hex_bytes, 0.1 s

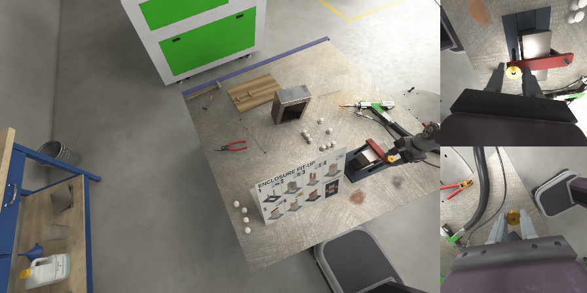R 973 797 278, 0 100 0, -4 0 -100, 29. L 650 836 303, 0 100 0, -3 0 100, 39. Base. Camera 1014, -11 89 44, 99 13 0

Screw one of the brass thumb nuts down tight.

800800800800800800FFF8017F88057FE81C58795B800800800
